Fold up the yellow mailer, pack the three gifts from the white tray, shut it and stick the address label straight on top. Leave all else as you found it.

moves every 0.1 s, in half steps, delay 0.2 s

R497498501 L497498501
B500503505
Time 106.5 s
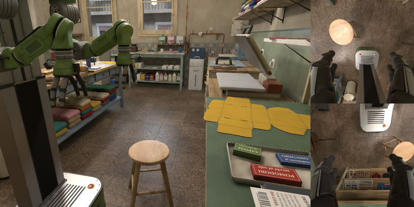C519 R416559428500600500523500597126t518426647i518574647m482574647r482426647e346524443 L460559493500600500478500402126t518574647i518426647m482426647r482574647e395521527

B498511517
B496521534
B494531551
B493538563
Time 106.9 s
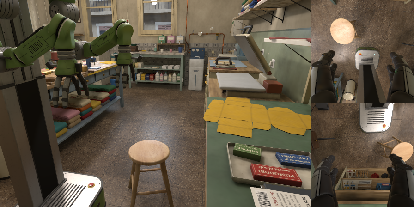C519 R418559431500600501520499598126t518426647i518574647m482574647r482426647e347523445 L460559498500600501481501402126t518574647i518426647m482426647r482574647e395521530

L499500512 B492543570
B491544572
R497500498 B491541568
B492536560
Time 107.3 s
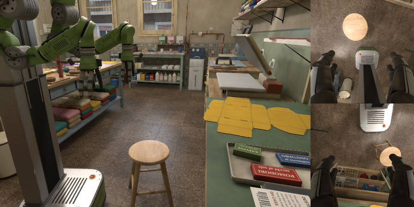C519 R429558468500600500499500600126t518426647i518574647m482574647r482426647e357523466 L456559542500600500501500400126t518574647i518426647m482426647r482574647e385521559

B494529548
B497519532
B499508514
hold
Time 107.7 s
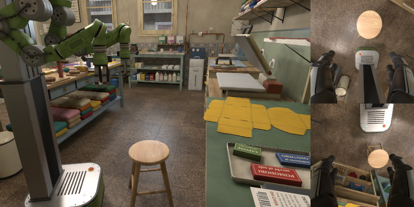C519 R431558493500600500485500599126t518426647i518574647m482574647r482426647e361524480 L448559570500600499515499401126t518574647i518426647m482426647r482574647e376521577

hold
hold
hold
hold
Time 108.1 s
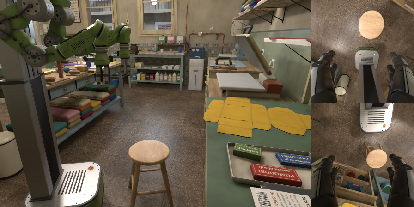C519 R432559492500600500485500599126t518426647i518574647m482574647r482426647e361524481 L448559569500600500516500401126t518574647i518426647m482426647r482574647e376521577

hold
hold
hold
hold
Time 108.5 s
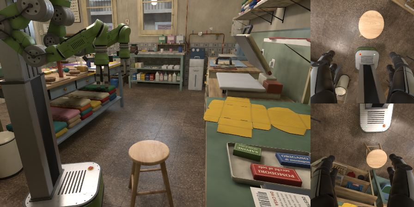C519 R432558493500600500485500599126t518426647i518574647m482574647r482426647e361524481 L448559570500600500516500401126t518574647i518426647m482426647r482574647e376521577

hold
R510514485489488498500t500505500i500495500m500495500r500505500 L510538514515496496500t500494500i500506500m500506500r500494500
R522528474480476494500t500511500i500489500m500489500r500511500e507508500 L523578527529494493500t500489500i500511500m500511500r500489500e503548492
R534534470475470491500t500511500i500489500m500489500r500511500 L537600527534492484500t500488500i500512500m500512500r500488500
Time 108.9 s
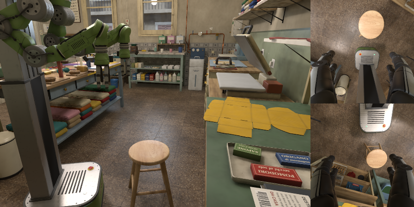C519 R433559492500600498482502598126t518427647i518573647m482573647r482427647e362524481 L449561571501600503517503401126t518573647i518427647m482427647r482573647e376523577

R540532472474470488500t500509499i500489499m500489499r500511499 L548596518530492477500t500491500i500511500m500511500r500489500
R547530473474470488500t500507500i500489500m500489500r500511500 L555590508524492468500t500494500i500511500m500511500r500489500
R549528477476470486500t500506500i500489500m500489500r500511500 L558582500517492463500t500495500i500511500m500511500r500489500
R553524485478470483500t500506500i500488500m500488500r500512500 L557572494511492459500t500495500i500511500m500511500r500489500
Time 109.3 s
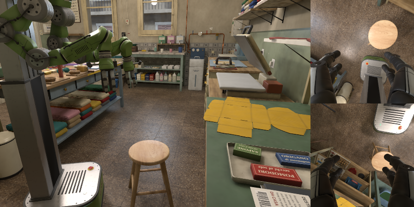C519 R440566486507598483465518592104t518440647i518559647m482559647r482441647e363527481 L457579575510597523523520405103t518560647i518441647m482441647r482559647e377533575

R557522490481470482500t500506500i500490500m500490500r500510500 L557562490504492457500t500493500i500510500m500510500r500490500
R561520495482470481500t500507500i500496500m500496500r500504500 L555554486497492457500t500492500i500504500m500504500r500496500
R563520499480470479500t500508500i500497500m500497500r500503500 L553546485494494458500t500492500i500503500m500503500r500497500
R567518504481470478500t500499500i500495500m500495500r500505500 L550536486490494457500t500501500i500505500m500505500r500495500
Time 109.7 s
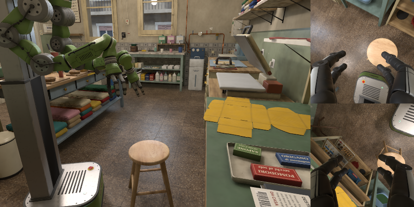C519 R454571482524593471448538577082t518448647i518546647m482546647r482454647e367535481 L471594574535589530536517408081t518551647i518454647m482454647r482546647e374544574

R569514508482470476500t500508500i500480498m500480498r500520498 L549530484486494460500t500492500i500520498m500520498r500480498
R570510513486470474500t500502500i500499500m500499500r500501500 L545522487483494460500t500498500i500501500m500501500r500499500
R570508518487470472500t500508500i500495500m500495500r500505500 L544516488482496462500t500493500i500503500m500503500r500497500
R569506522487470472500t500501500i500510501m500510501r500490501 L542510492479496462500t500500499i500490500m500490500r500510500
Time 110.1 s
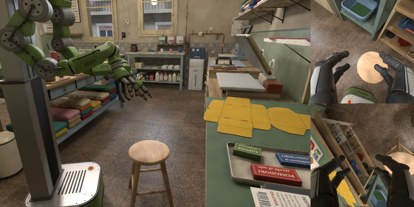C519 R469575483543584466441555559063t518455647i518534646m482534646r482466646e370540482 L482601571557578526542499409063t518544647i518466646m482466646r482534646e372549574

R568502524488470471500 L539506492478496464500i500494500m500494500r500506500
R569500527489472469500t500498500 L538502494478498464500t500501500
R568498528491472470500 L535496494476498465500
R564494530492472468500 L533492498474498466500
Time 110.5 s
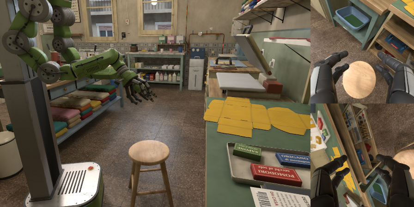C519 R484575487564571470442570542071t518456647i518543647m482543647r482457647e371544483 L491602569574565517542476412072t518544646i518457647m482457647r482543647e371551575

R561490531492472468500 L531486501474500466500
R557488533493474467500 L527484503473502468500
R554486534493474467500e508526503 L526482505472504470500e497502505
R550484533495472468500 L523478506471506471500e502496508
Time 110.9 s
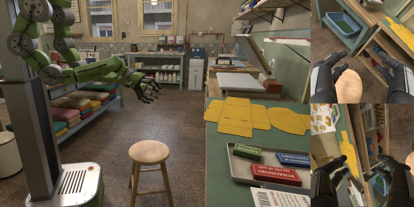C519 R498574493582554480452583527073t518456647i518544647m482544647r482456647e373547483 L498600569587550507534452419072t518544647i518456647m482456647r482544647e369553577

R545482530496474471500 L521478509473506472500e504490508
R530486520498480477500 L517486511480504479500
R516492513498488484500 L507490507489504488500
R509494508498492489500 L499488504493504493500
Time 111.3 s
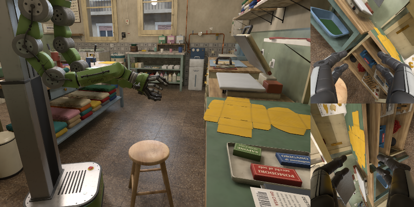C519 R508570500593537493465592517073t518456647i518544647m482544647r482456647e375550484 L503596570594534496522433429072t518544647i518456647m482456647r482544647e371552578

R507494507498492492500 L497486505493504493500
R506494506500492493500 L499488504492506494500
R506498506500494493500e503528499 L498496503492506494500e538430504
R509492508498494492500e504526501 L499488502492504494500
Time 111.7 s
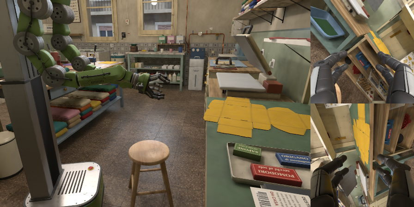C519 R510569501595531497470594514073t518456647i518544647m482544647r482456647e375548484 L504594571596529493517428432072t518544647i518456647m482456647r482544647e375541578

R509494508498492492500 L499492504490504493500
R516488516498484484500 L502480511484508487500e515486510
R517490521497476479500e507502500 L499480516477514484500e516494516
R514490519496480481500 L496482517479512488500e512500515
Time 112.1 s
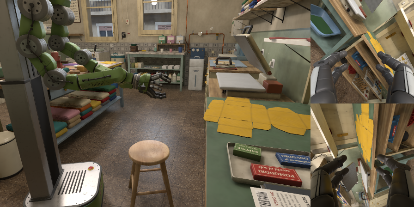C519 R512568504597524504476596511073t518456647i518544647m482544647r482456647e376551484 L504591572597522487510422438072t518544647i518456647m482456647r482544647e379534579

R508494510497486486500e504502501 L494488513486510493500e507500512
R506498506499490490500e504504501 L492492509491508496500e503502509
R504498505498492492500e504504501 L493492507491508496500e502504508
R503494507498490492500 L494492508491506496500
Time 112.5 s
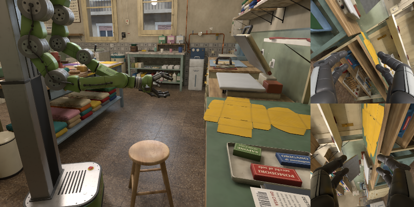C519 R515567507598514514485599507073t518456647i518544647m482544647r482456647e378552484 L503588574596515478500415447072t518544647i518456647m482456647r482544647e380534582

R501492506497488493500 L494492508493506496500
R498496506497484493500 L492490512491508496500
R496502509496476488500e543406500 L479494520483516496500e489526517
R496508517496468485500e541458496 L465496532477524499500e480542523
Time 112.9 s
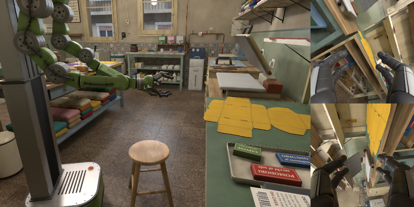C519 R516565508598508520491600504073t518456647i518544647m482544647r482456647e382538484 L502586576595510472495412452072t518544647i518456647m482456647r482544647e383532584

R492512516494464484500e538488494 L452500540477530506500e486528529
R484522513492462487500e535498490 L443508542478532512500e498512535
R473530508491462492500e531502487 L436518542481530518500e500508536
R467538502491460496500e526512483 L429526542483528522500e498506535
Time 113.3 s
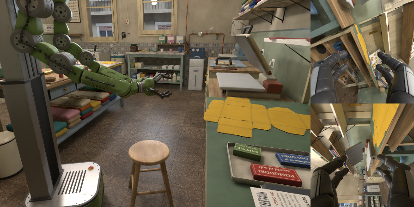C519 R514568512591500542501600498073t518456647i518544647m482544647r482456647e389532483 L494587582588507453491406468072t518544647i518456647m482456647r482544647e379538589

R459546497490460501500 L423530543485526526500e498502535
R453554491488460504500e523516479 L421534543487524530500e495504533
R445558485487462508500e520514477 L416536543488522533500
R440562479489462512500e516518477 L422534537492518531500
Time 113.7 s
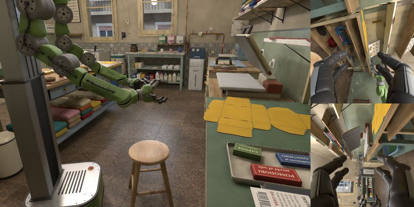C519 R506577512576503565503600492073t518456647i518544647m482544647r482456647e393534479 L478594591576516437504402480072t518544647i518456647m482456647r482544647e378539596

R435562476490464515500e516514477 L453518524495510518500
R431564471489464517500e517512475 L483506508e507492512
R426564467488466518500e512510474 Le509488508
R428558467489470519500e513506477 L499496497502502501500
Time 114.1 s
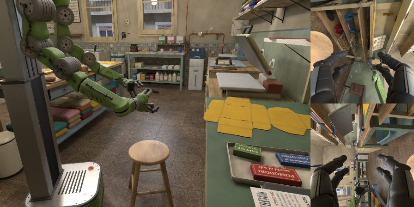C519 R492591509556515581496599484073t518456647i518544647m482544647r482456647e396538474 L467599596568524431517403483072t518544647i518456647m482456647r482544647e377539599

R454536479494482513500e510502485
R482510491497492505500e507500493 L498498499
Re504500498
hold
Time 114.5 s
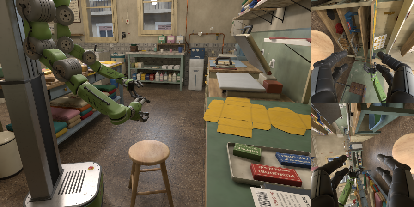C519 R482599504543523587489597479073t518456647i518544647m482544647r482456647e397538471 L468599596567525430517403482072t518544647i518456647m482456647r482544647e377538600

hold
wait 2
L497496501
hold
hold
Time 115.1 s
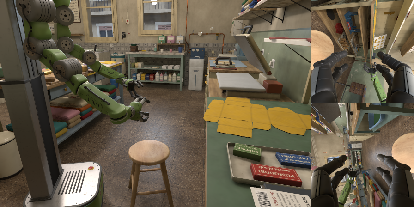C519 R482599504542524587489597478073t518456647i518544647m482544647r482456647e397538471 L468599596567525430517403482072t518544647i518456647m482456647r482544647e378538600

hold
L498500499
R498504499 L498506499e500508500
R498512499e500514500 L498512499e500516500
R497520501e500524500 L498520499e500524500
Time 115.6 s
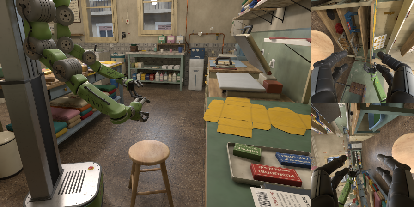C519 R482599504542524587489597478073t518456647i518544647m482544647r482456647e397539471 L467599596567525430517403482072t518544647i518456647m482456647r482544647e377538600

R499526502e500530500 L498526499e502528501
R500532500e502536501 L498532499e502536501
R500538500e503540499 L500538500e502542501
R498544499e500546500 L500544500e502548501
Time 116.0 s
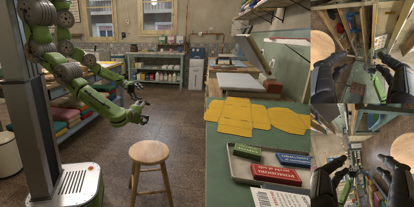C519 R482605504542524587489597478073t518456647i518544647m482544647r482456647e397545471 L467605596567525430517403482072t518544647i518456647m482456647r482544647e377544600

R498550499e500552500 L497550501e502552501
R498556499e504554498 L497556501e503554502
R497562501e508552498 L497560501e506554506
R497558501e507550497 L500556500e507552504
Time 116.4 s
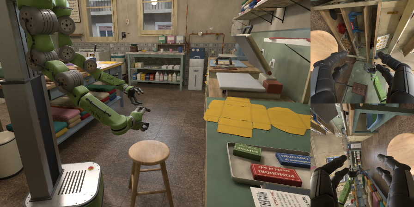C519 R482615504542524587489597478073t518456647i518544647m482544647r482456647e398555471 L467616596567525430517403482072t518544647i518456647m482456647r482544647e378554600

R498548499e503548499 L498550499e502548501
R498542499e500546500 L498542499e500546500
R498542499e500546500 L498542499e500546500
R497544501e500548500 L498544499e502546501
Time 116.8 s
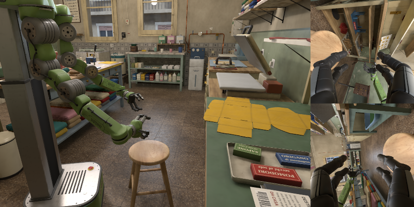C519 R482626504542524587489597478073t518456647i518544647m482544647r482456647e398565471 L468626596567525430517403482072t518544647i518456647m482456647r482544647e378564600

R500546500e502546501 L500546500e502546501
R500546500e503546499 L499546502e502548501
R500546500e503548499 L497546501e502548501
R497544501e499548502 L498544499e500546500
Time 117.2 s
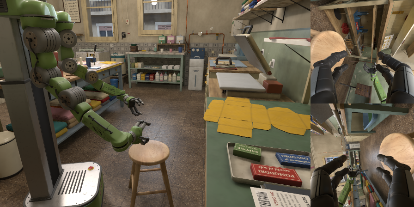C519 R483636504542524587489597478073t518456647i518544647m482544647r482456647e398574471 L468636596567525430517403482072t518544647i518456647m482456647r482544647e378574600

R497544501e500546500 L498544499e502546501
R498544499e500546500 L498544499e502546501
R498546499e503546499 L497544501e502546501
R498544499e501546498 L500544500e500546500
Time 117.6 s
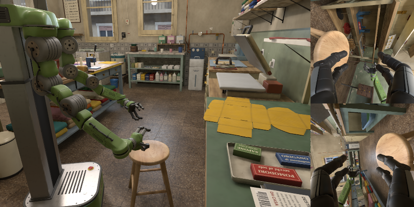C519 R482644504542524587489597478073t518456647i518544647m482544647r482456647e398582471 L467644596567525430517403482072t518544647i518456647m482456647r482544647e378581600

R500544500e503546499 L500546500e502548501
R500542500e500546500 L498544499e500548500
R497546501e500546500 L498544499e502546501
R497544501e500546500 L498542499e502544501
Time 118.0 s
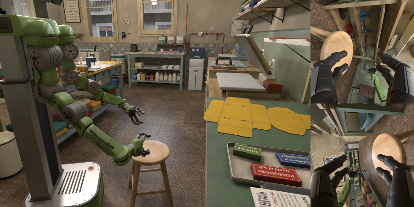C519 R482655504542524587489597478073t518456647i518544647m482544647r482456647e398593471 L467655596567525430517403482072t518544647i518456647m482456647r482544647e378593600

R498542499e500544500 L500540500e500544500
R500540500e503544499 L497542501e500546500
R498544499e503544499 L497546501e502546501
R500542500e500546500 L498544499e502544501
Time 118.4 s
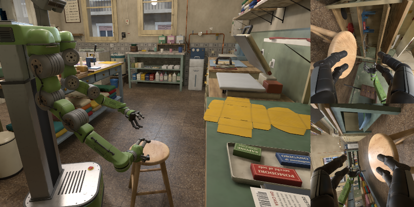C519 R482664504542524587489597478073t518456647i518544647m482544647r482456647e398603471 L467664596567525430517403482072t518544647i518456647m482456647r482544647e378602600

R498542499e500546500 L500540500e502544501
R497542501e500544500 L500540500e502544501
R498542499e503542499 L498542499e502544501
R500540500e503542499 L498542499e502544501
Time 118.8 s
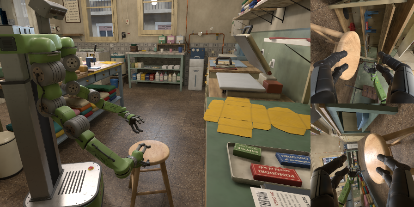C519 R482673504542524587489597478073t518456647i518544647m482544647r482456647e398612471 L467673596567525430517403482072t518544647i518456647m482456647r482544647e378611600

R500542500e503544499 L498542499e502544501
R499544502e500544500 L499542502e502544501
R498542499e500544500 L499542502e502544501
R498542499e500544500 L500542500e502544501
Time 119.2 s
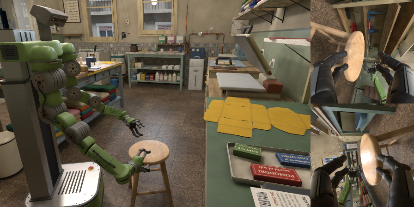C519 R482681504542524587489597478073t518456647i518544647m482544647r482456647e398618471 L467681596567525430517403482072t518544647i518456647m482456647r482544647e378618600

R498540499e500544500 L498540499e500544500
R500540500e500542500 L498540499e500544500
R500538500e500542500 L500540500e500542500
R499536502e499542502 L500536500e500542500
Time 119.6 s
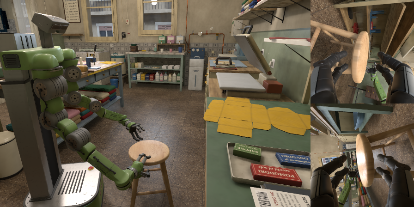C519 R482691504542524587489597478073t518456647i518544647m482544647r482456647e398630471 L467691596567525430517403482072t518544647i518456647m482456647r482544647e378629600

R497530501e496538502 L498530499e497538498
R498524499e497530501 L498522499e497532498
R498516499e500522500 L498516499e500522500
R500510500e502512501 L500510500e502512501
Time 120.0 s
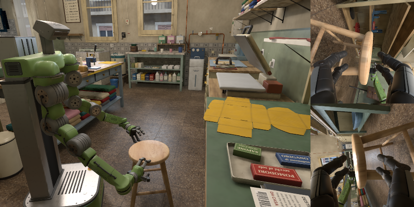C519 R482697504542524587489597478073t518456647i518544647m482544647r482456647e397637471 L467697596567525430517403482072t518544647i518456647m482456647r482544647e377636600

hold
hold
hold
R511500531t500504500i500496500m500496500r500504500 L519500474t500496500i500504500m500504500r500496500
